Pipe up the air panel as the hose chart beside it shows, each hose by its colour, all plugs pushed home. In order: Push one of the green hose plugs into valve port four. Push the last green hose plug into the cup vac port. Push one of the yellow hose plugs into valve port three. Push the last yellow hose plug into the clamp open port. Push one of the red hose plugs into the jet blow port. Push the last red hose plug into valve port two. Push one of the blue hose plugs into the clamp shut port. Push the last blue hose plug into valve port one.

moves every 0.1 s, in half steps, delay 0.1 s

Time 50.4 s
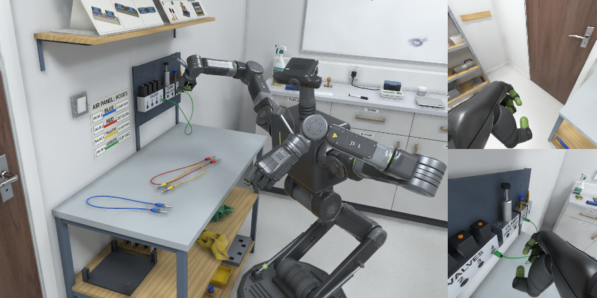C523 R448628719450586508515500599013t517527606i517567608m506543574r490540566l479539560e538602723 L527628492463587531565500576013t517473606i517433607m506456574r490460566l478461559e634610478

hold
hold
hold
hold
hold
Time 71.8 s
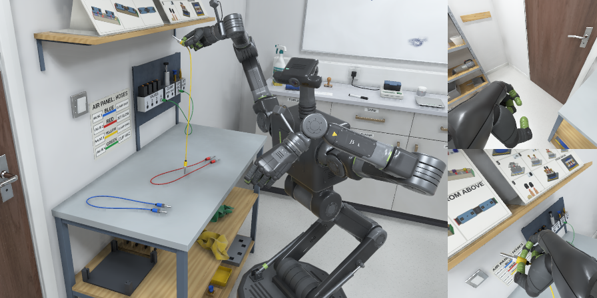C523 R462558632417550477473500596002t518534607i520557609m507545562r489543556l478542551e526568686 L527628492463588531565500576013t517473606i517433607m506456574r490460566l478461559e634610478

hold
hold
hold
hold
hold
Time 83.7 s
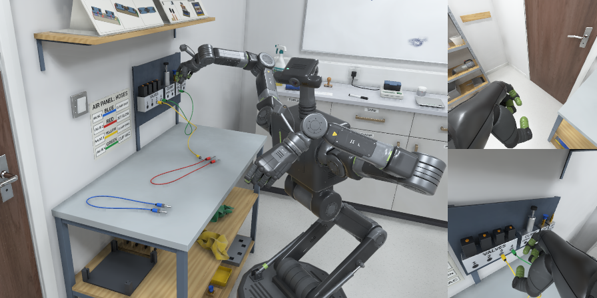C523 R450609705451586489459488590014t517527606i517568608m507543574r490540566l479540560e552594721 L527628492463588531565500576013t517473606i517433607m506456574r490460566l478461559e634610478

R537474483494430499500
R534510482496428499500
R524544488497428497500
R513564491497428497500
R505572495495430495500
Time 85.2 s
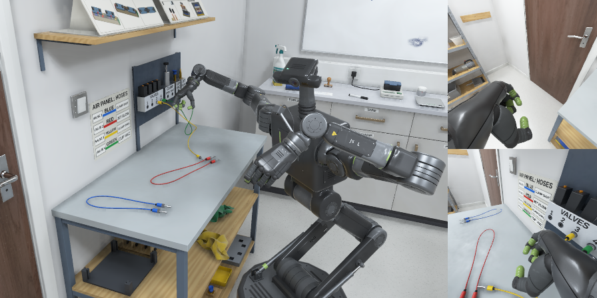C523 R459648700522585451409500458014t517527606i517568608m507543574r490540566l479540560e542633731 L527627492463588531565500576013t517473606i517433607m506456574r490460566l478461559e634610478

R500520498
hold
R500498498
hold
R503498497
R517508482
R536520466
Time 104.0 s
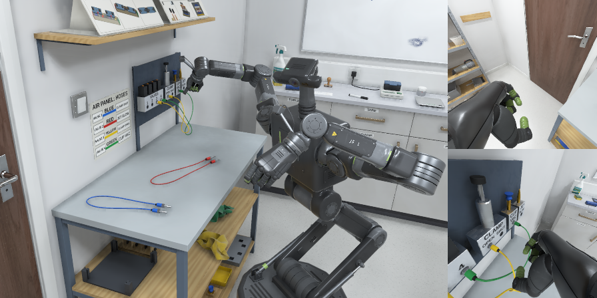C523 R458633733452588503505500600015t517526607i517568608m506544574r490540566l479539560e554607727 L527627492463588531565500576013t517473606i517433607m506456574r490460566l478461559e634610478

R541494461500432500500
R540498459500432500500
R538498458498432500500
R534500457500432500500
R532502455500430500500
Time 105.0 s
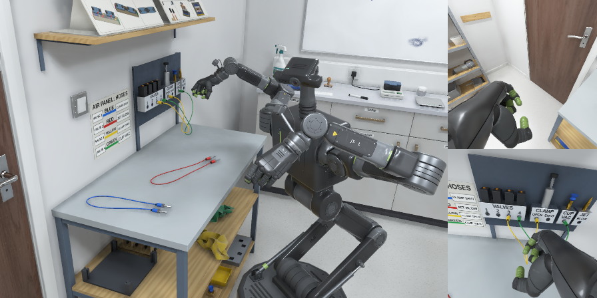C523 R476634711476587457412500548015t517526607i517568608m506544574r490540566l479539560e577631729 L527627492463588531565500576013t517473606i517433607m506456574r490460566l478461559e634610478

R521514450500432500500e475544508
R521518450498432500500
R519520449498432500500
R517524449500432500500
R515524448500432500500
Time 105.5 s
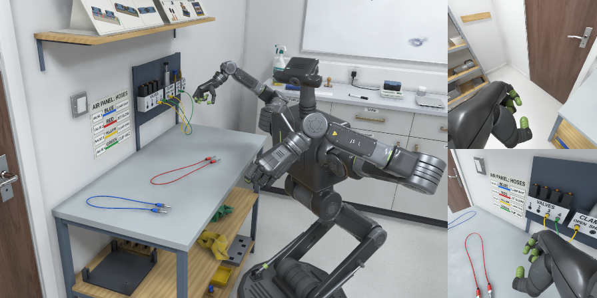C523 R482639699502586450400500495015t517526607i517568608m506544574r490540566l479539560e570640731 L527627492463588531565500576013t517473606i517433607m506456574r490460566l478461559e634610478

R515528450500432500500
R515530450499432498500
R514534452500432498500
R512534454500432498500
R510538453498432500500
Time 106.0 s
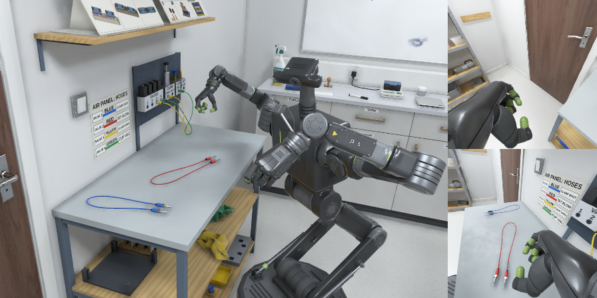C523 R488646688529586459418500442015t517526607i517568608m506544574r490540566l479539560e559642732 L527627492463588531565500576013t517473606i517433607m506456574r490460566l478461559e634610478

R509540455498432500500
R509544457498432500500
R510544459500432498500
R510548461500432498500
R508550463500432498500
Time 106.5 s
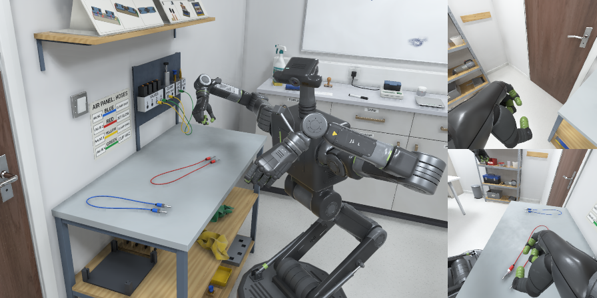C523 R491657679548586480462500408015t517526607i517568608m506544574r490540566l479539560e545641731 L527627492463588531565500576013t517473606i517433607m506456574r490460566l478461559e634610478

R507552467500432500500
R506552469500432500500
R507554473500432500500
R506556475500434498500
R505556479500434498500
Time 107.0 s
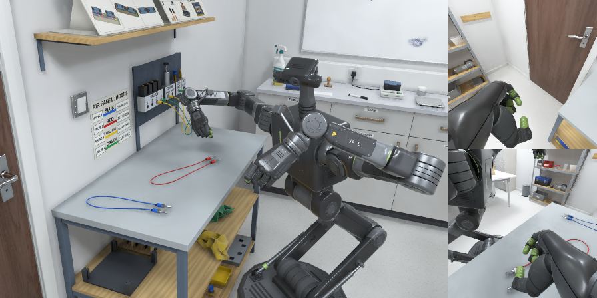C523 R493670674552585509517500401015t517526607i517568608m506544574r490540566l479539560e528637727 L527628492463588531565500576013t517473606i517433607m506456574r490460566l478461559e634610478

R507556481500434500500
R506558483500436500500
R505564487500444500500
R502562490500458500500
R501552494500476500500
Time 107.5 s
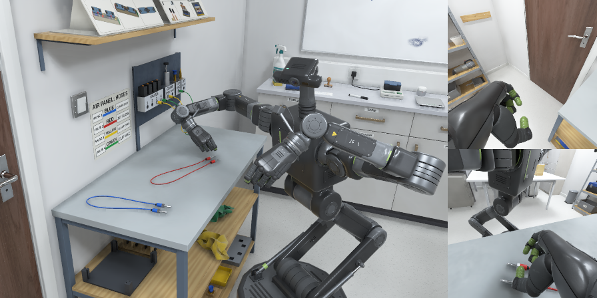C523 R494685671542585532560500420015t517526607i517568608m506544574r490540566l479539560e514636721 L527628492463588531565500576013t517473606i517433607m506456574r490460566l478461559e634610478

R503536497500490500500
hold
hold
hold
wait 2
R498500500
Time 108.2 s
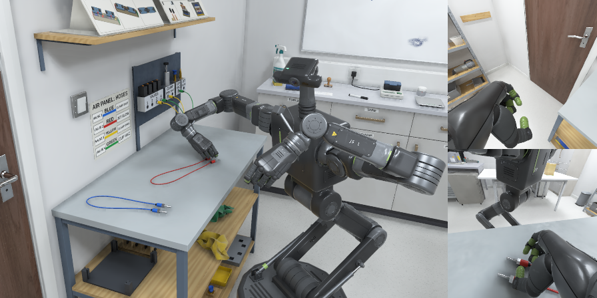C523 R494690671541585534564500423015t517526607i517568608m506544574r490540566l479539560e512636720 L527628492463588531565500576013t517473606i517433607m506456574r490460566l478461559e634610478

hold
hold
hold
R497510487500496500500
R494522474500494500500
R493532469502494500500
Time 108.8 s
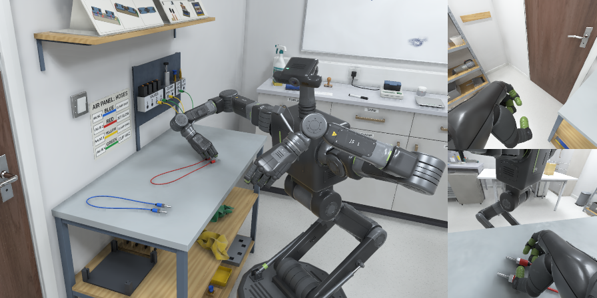C523 R493691670540585534565500424015t517526607i517568608m506544574r490540566l479539560e510636718 L527628492463588531565500576013t517473606i517433607m506456574r490460566l478461559e634610478

R494534476502496500500
R497530487
R501526496
R512514509
R522506518
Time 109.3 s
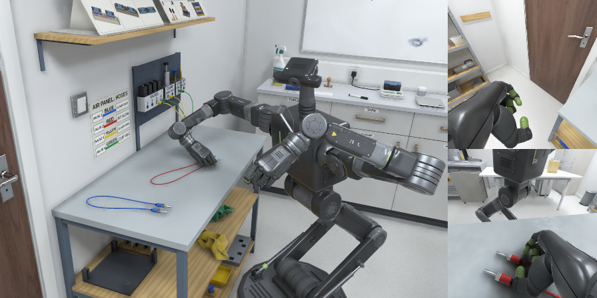C523 R492698666540584536567500425015t517526607i517568608m506544574r490540566l479539560e507637716 L527628492463588531565500576013t517473606i517433607m506456574r490460566l478461559e634610478

R521500516
hold
Rt501500500
R500500500
Rt501505500i501495500
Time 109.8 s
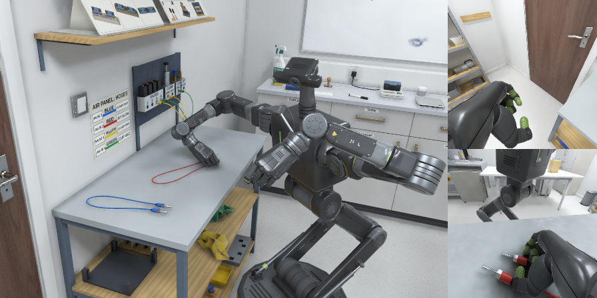C523 R495699668539585536567500425015t517526607i517568608m506544574r490540566l479539560e509637718 L527628492463588531565500576013t517473606i517433607m506456574r490460566l478461559e634610478

Rt500505500
Ri501495500
Ri500495500
Ri500495500
Rt499502500i500495500
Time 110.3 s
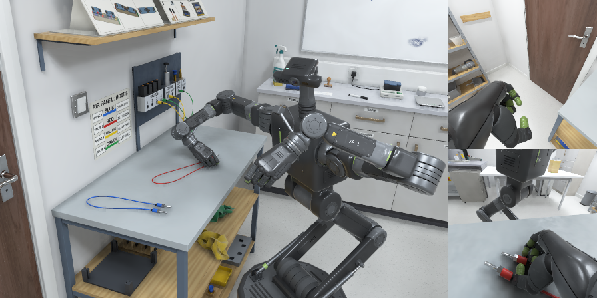C523 R495699668539585536567501425007t518531607i518561608m506544574r490540566l479539560e509637718 L527628492463588531565500576013t517473606i517433607m506456574r490460566l478461559e634610478

Rt500503500i501495500
Rt500504500i501495500
Rt500501499i500498499
Rt500505497i501494496m500500498r500501499l500500498
Rt500509495i501491494m500500497r500500497
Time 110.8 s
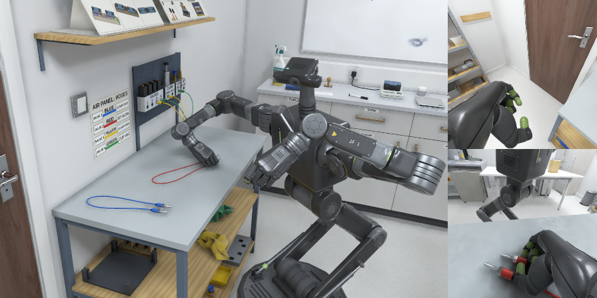C523 R495699668539585536567500425003t518532607i519557609m506544574r490540566l479539560e509637718 L527628492463588531565500576013t517473606i517433607m506456574r490460566l478461559e634610478

Rt501510495i502490494m500500497l501500497
Ri502491495m500500497r500500497l501501497
Rm500500497r500500497
Ri502490495m500500497r500500497l501500498
Rt500509496m500500497r500500497l500500498
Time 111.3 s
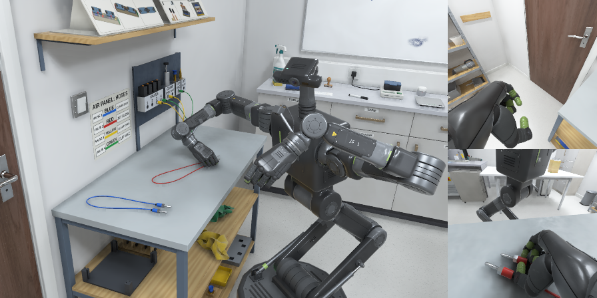C523 R495699668540585536567500425002t518534606i519557608m506544569r490540561l479540556e509637718 L527628492463588531565500576013t517473606i517433607m506456574r490460566l478461559e634610478

hold
Rm500500497r500501497l500500498
hold
R502496500t501510495m500500497l500501498
R502490500
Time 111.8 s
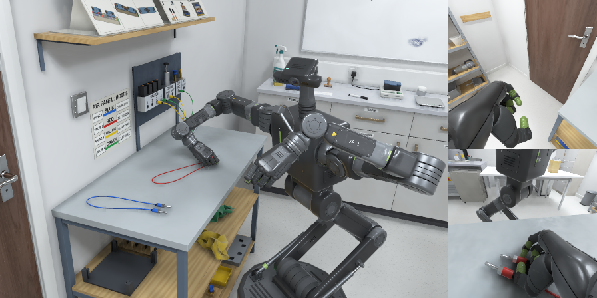C523 R495699668540585536567500425001t518534607i520557608m506544565r490541558l479540553e509637718 L527628492463588531565500576013t517473606i517433607m506456574r490460566l478461559e634610478

R500480500m500501498r500501499
R500468500
R500456500l500501499
R502448500r499501499
R502434500
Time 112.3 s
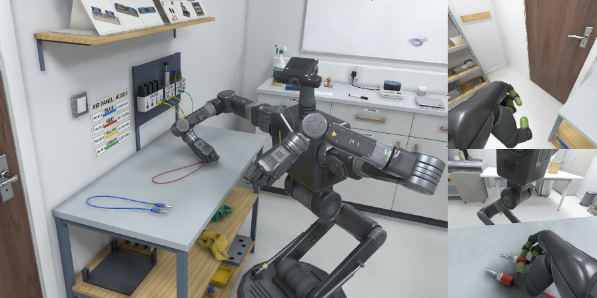C523 R495693668539585536567500425002t518534607i520557608m506545563r490542557l478541551e511636719 L527628492463588531565500576013t517473606i517433607m506456574r490460566l478461559e634610478

R500416500
R500418500
R500448500500500500500
hold
hold
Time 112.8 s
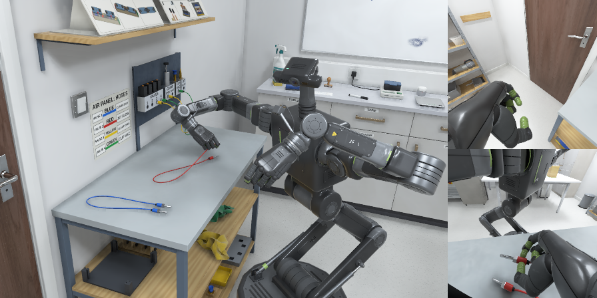C523 R495677668539585535567501425002t518534607i520557608m506545563r490542556l478542551e512635720 L527628492463588531565500576013t517473606i517433607m506456574r490460566l478461559e634610478

hold
hold
hold
hold
R500482500500512500500
R500464502500528500500
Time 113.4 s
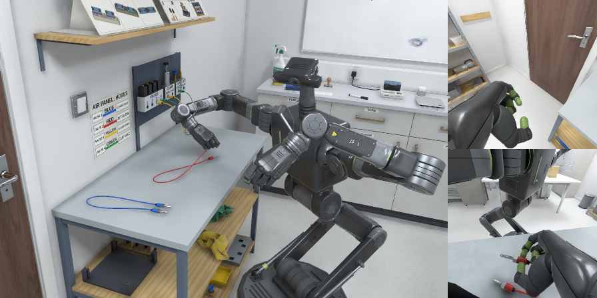C523 R495677668540585535565500424002t518534607i520557608m506545563r490542556l478542551e512635720 L527628492463588531565500576013t517473606i517433607m506456574r490460566l478461559e634610478

R498440508500548502500
R501426513500562502500
R501416519500570502500
R502414523498570500500
R501416527498570500500
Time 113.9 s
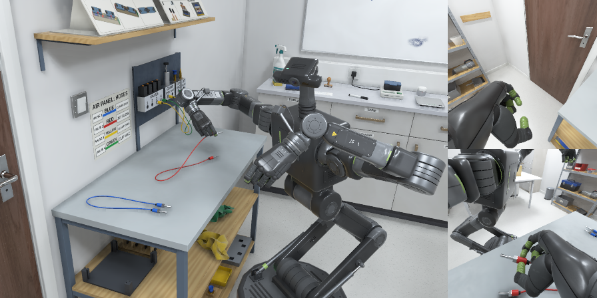C523 R495660671551585512523500403002t518534607i520557608m506545563r490542556l478542551e526635727 L527628492463588531565500576013t517473606i517433607m506456574r490460566l478461559e634610478

R502418533500570500500e571516522
R504420542500572500500e572516518
R504424549500572500500e569516514
R504432557500570500500
R505438561500570498500
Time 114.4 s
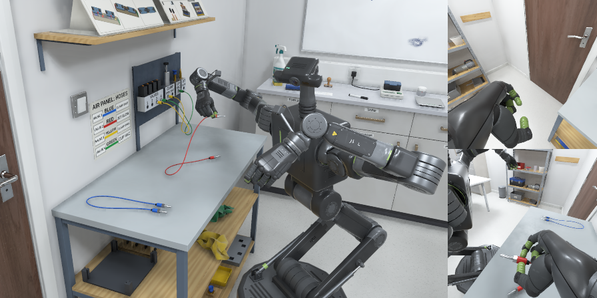C523 R496643680549586482465500406002t518534607i520557608m506545563r490542556l478542551e543638731 L527628492463588531565500576013t517473606i517433607m506456574r490460566l478461559e634611478

R505442567500570500500
R506450574500570500500
R505460578502570500500e562504501
R504466580502570500500
R504474582500570500500
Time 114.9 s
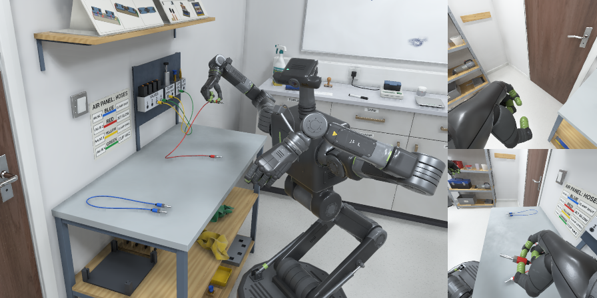C523 R496631697531586458420500441002t518534607i520557608m506545563r490542556l478542551e558639732 L527627492463588531565500576013t517473606i517433607m506456574r490460566l478461559e634610478

R503478583500570500500
R501484583502570500500
R499488582502570500500
R499494584502570500500
R497498584502570500500e553496487
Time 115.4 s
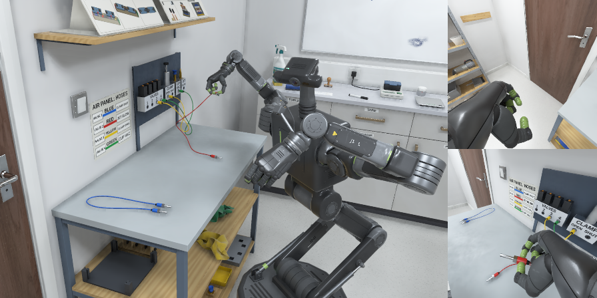C523 R495628717503586448400500495002t518534607i520557608m506545563r490542556l478542551e574638730 L527627492463588531565500576013t517473606i517433607m506456574r490460566l478461559e634610478

R496502581502570499500e534514490
R494504581502570499500e516526494
R492506579502570500500e499540498
R490510578502570500500e499534498
R488512578502570500500e499528498
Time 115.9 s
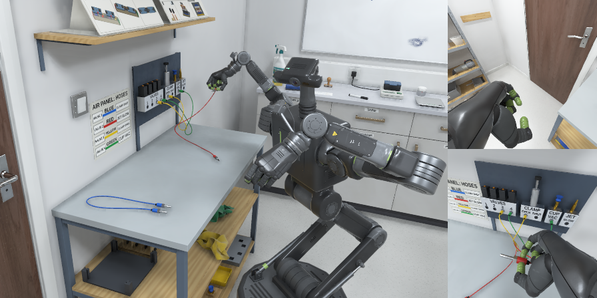C523 R492629737474586456413500550002t518534607i520557608m506545563r490542556l478542551e578643729 L527627492463588531565500576013t517473606i517433607m506456574r490460566l478461559e634610478

R487514575500570498500e496518499
R483514574500572498500e496506501
R479516573502572499500
R475518572502572499500
R473522572502570499500
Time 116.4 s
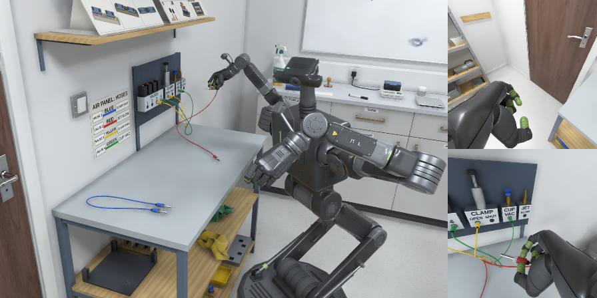C523 R488633756455586477455500589002t518534607i520557608m506545563r490542556l478542551e578643729 L527627492463588531565500576013t517473606i517433607m506456574r490460566l478461559e634610478

R468522568500570498500
R462522567502570499500
R456522565502572499500
R453522562502572499500
R448520559500568498500e412458513
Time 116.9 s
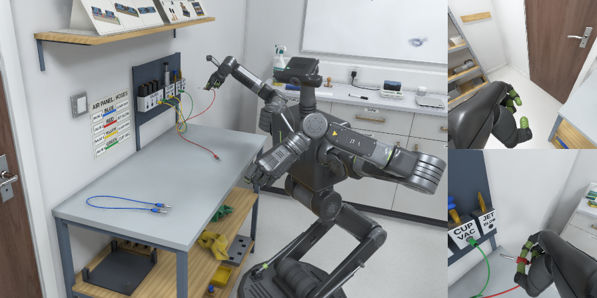C523 R479638774450586505511500599002t518534607i520557608m506545563r490542556l478542551e568636731 L527627492463588531565500576013t517473606i517433607m506456574r490460566l478461559e634610478

R440520555500560498500e403462508
R436518550500542498500
R433516543500526498500
R445512531
R458506518
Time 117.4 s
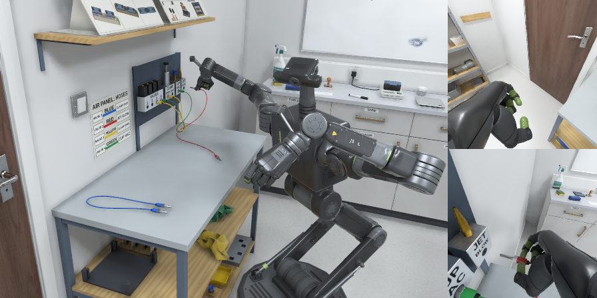C523 R466643786455587520542501591002t518534607i520557608m506545563r490542556l478542551e547630732 L527627492463588531565500576013t517473606i517433607m506456574r490460566l478461559e634610478

R478500505
R490498498
hold
hold
hold
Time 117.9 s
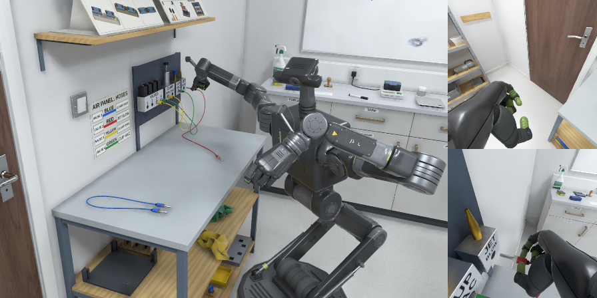C523 R463643787455587520541500591002t518534607i520557608m506545563r490542556l478542551e544630731 L527627492463588531565500576013t517473606i517433607m506456574r490460566l478461559e634610478

hold
hold
R499496496
hold
hold
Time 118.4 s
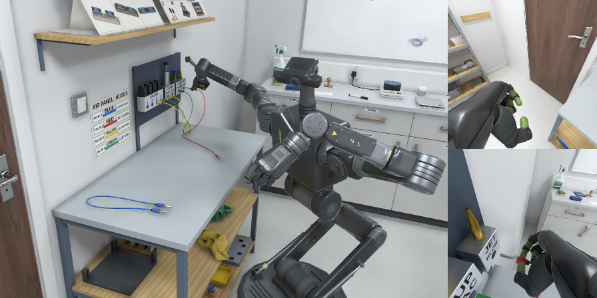C523 R463643787455587520541500591002t518534607i520557608m506545563r490542556l478542551e544630731 L527627492463588531565500576013t517473606i517433607m506456574r490460566l478461559e634610478

hold
hold
hold
hold
hold
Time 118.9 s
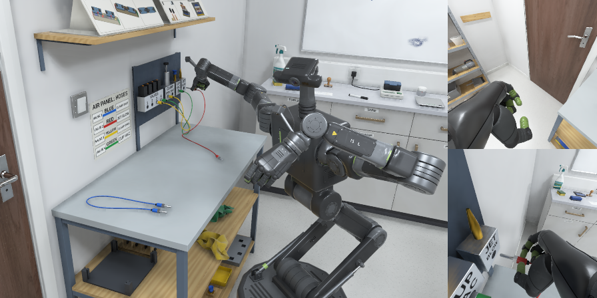C523 R463643787455587520541500591002t518534607i520557608m506545563r490542556l478542551e544630731 L527627492463588531565500576013t517473606i517433607m506456574r490460566l478461559e634610478

hold
hold
hold
hold
hold
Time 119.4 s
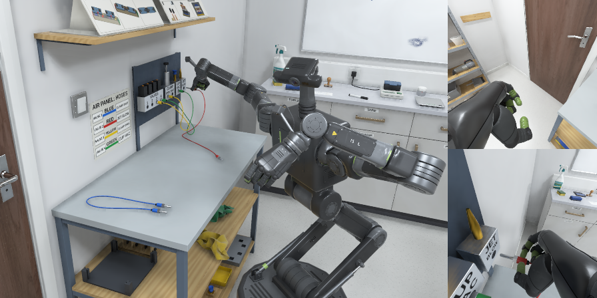C523 R463643787455587520541500591002t518534607i520557608m506545563r490542556l478542551e544630731 L527627492463588531565500576013t517473606i517433607m506456574r490460566l478461559e634610478

hold
R495496497500500494500
R488496497497500489500
R482498499497500489500
R478498505
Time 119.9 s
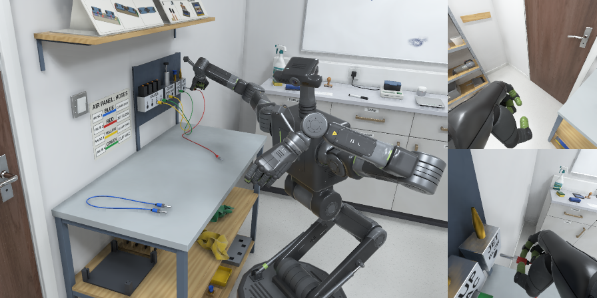C523 R461643787460589519541499591002t518534607i520557608m506545563r490542556l478542551e540629731 L527627492463588531565500576013t517473606i517433607m506456574r490460566l478461559e634610478

R478498507
R480496505
R487498503
hold
hold
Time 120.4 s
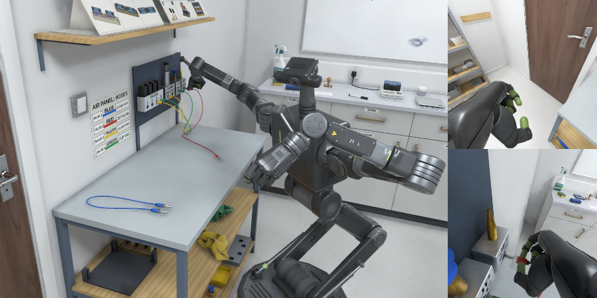C523 R457643788460590519541499591002t518534607i520557608m506545563r490542556l478542551e535629729 L527627492463588531565500576013t517473606i517433607m506456574r490460566l478461559e634610478

hold
hold
hold
R499496498501500504500
R496496499504500509500t501514493i501485491r500501500
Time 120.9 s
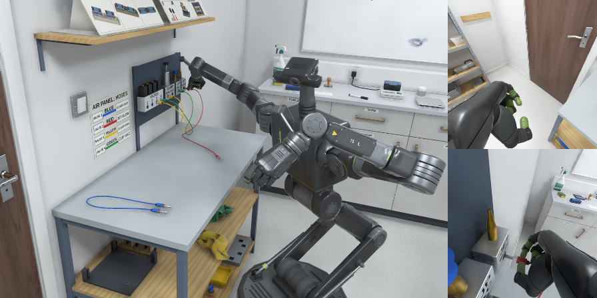C523 R457643788460589519541499591002t518534607i520557608m506545563r490542556l478542551e535629729 L527627492463588531565500576013t517473606i517433607m506456574r490460566l478461559e634610478

R490496499t502517491i502483489
R483498502t502517490i502482488
R474498506t503518490
R469500509
R466498510
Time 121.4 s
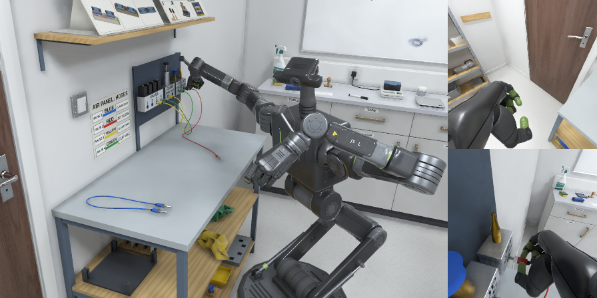C523 R454643790457588520542500591002t515534606i519557609m506545563r490543556l478542551e533629729 L527627492463588531565500576013t517473606i517433607m506456574r490460566l478461559e634610478

R467500508
R471502507
hold
hold
hold
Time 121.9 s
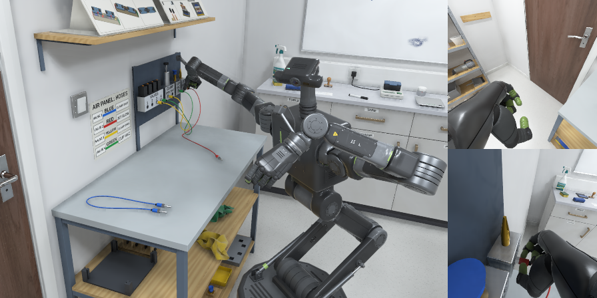C523 R451643791456588520542500591001t514534606i519557609m506545563r490543556l478542551e528630727 L527627492463588531565500576013t517473606i517433607m506456574r490460566l478461559e634610478

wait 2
R492502500
R496502499t504513493i502486491
R499502498t502505498i501495497
R501502496t499499500i499500500
R499500496t499498500i499501500
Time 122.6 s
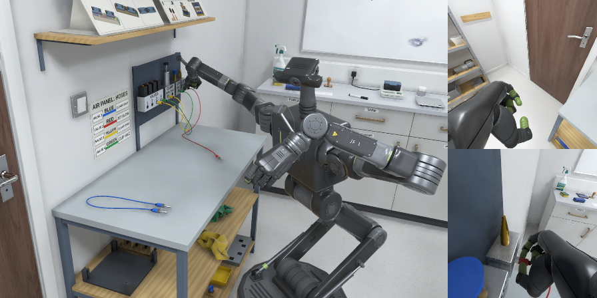C523 R452643790456587521542499591002t515534606i520557609m506545563r490543556l478542551e530630728 L527627492463588531565500576013t517473606i517433607m506456574r490460566l478461559e634610478

Rt499497500i499502500
R501498496t500497500i500503500
R505496495t500494501i499507500m500500502r500499501l500499501
R521480489t502494501i499511499m500499506r500500503
R540464481t503497500i499508499r500499504l501498505
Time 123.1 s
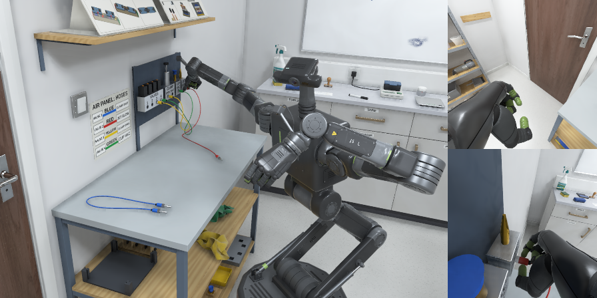C523 R452643790457588520541500591010t514528607i518563609m506545564r490542557l478541551e531629728 L527627492463588531565500576013t517473606i517433607m506456574r490460566l478461559e634610478

R563448471i499503499m500500506r500497505l501499504
R583444466m500500506r500497504l501498504
R606446459t501500500i500498500r500498504l500500504
R622452453r500500502l500500504
R615466455498500500500i500499500m500500501r500500502
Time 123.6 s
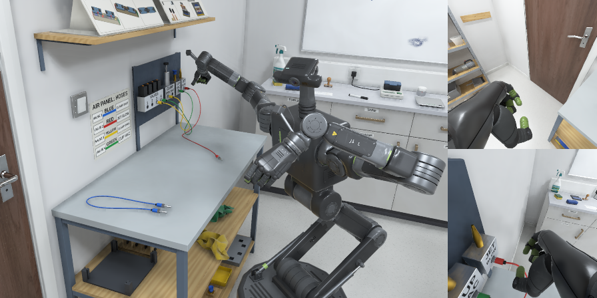C523 R470632783456587521542499591014t517527607i517568608m506544573r490539563l478539558e551628732 L527627492463588531565500576013t517473606i517433607m506456574r490460566l478461559e634610478

R594478462r500500502
R554488477
R522494487r500501501
hold
hold
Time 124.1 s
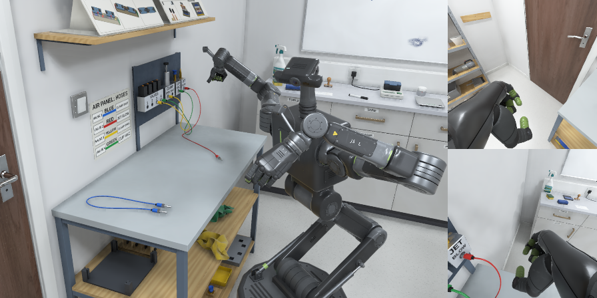C523 R486628778456588520542500591014t517527607i517567608m506544574r490540566l478539560e562629732 L527627492463588531565500576013t517473606i517433607m506456574r490460566l478461559e634610478

hold
hold
B500499499
B496496489
B490490472
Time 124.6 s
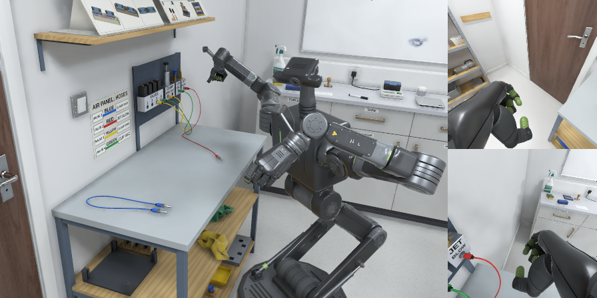C523 R488628779457588521542500591014t517527607i517567608m506544574r490540566l478539560e563629733 L526628493463588532565500576013t517473606i517433607m506456574r490460566l478461559e633610479

B483483454
B479479444
B478479442
B482482451
B488488467
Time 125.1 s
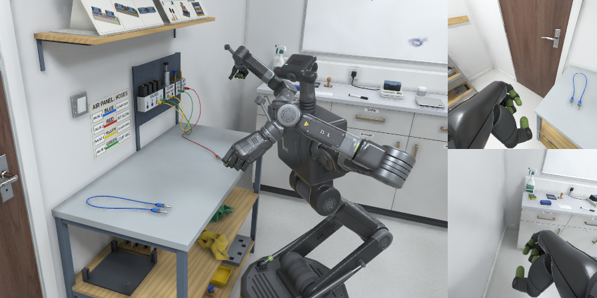C523 R526629810461588528558500581014t517527607i517567608m506544574r490540566l478539560e590629749 L511627522470588537578501562013t517473606i517433607m506456574r490460566l478461559e614610487

hold
hold
hold
hold
hold
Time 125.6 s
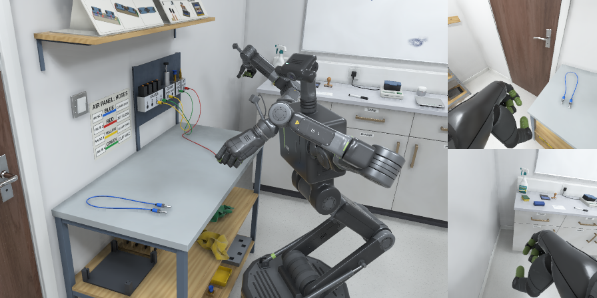C523 R530628811462588529560500580014t517527607i517567608m506544574r490540566l478539560e594629751 L509628523471588538579500561013t517473606i517433607m506456574r490460566l478461559e611610487

hold
hold
hold
R494498476500488500500e520496493
R488500451500474500500e541498486
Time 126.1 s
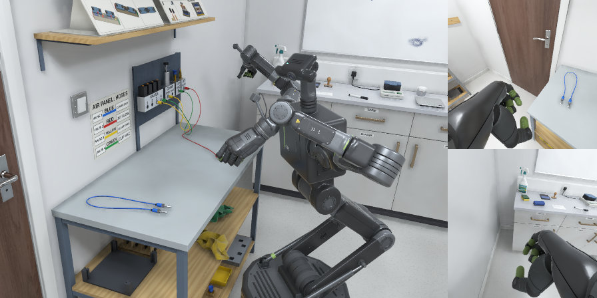C523 R530628811461588528558500581014t517527607i517567608m506544574r490540566l478539560e595629751 L509627524471588538579500561013t517473606i517433607m506456574r490460566l478461559e611610488

R483504421502456500500e554510481
R478508399501444502500
R474516386500434502500
R473520381498432500500
R471524381498430500500e524564486
